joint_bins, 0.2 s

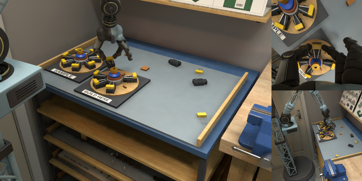R joints 11 32 -4 123 44 22 -10, 629 -76 121, 19 19 -96, 70 -71 0, 31, tips 0 -28 176, 30 94 176, 0 26 178, -30 94 177. Torso joints 658. Camera -413 -760 718, 75 39 -54, 46 -89 0

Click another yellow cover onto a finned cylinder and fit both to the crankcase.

134 136 134 126 133 124 123 26 128 128 128 128 128 128 128 128 128 128 128 128 128
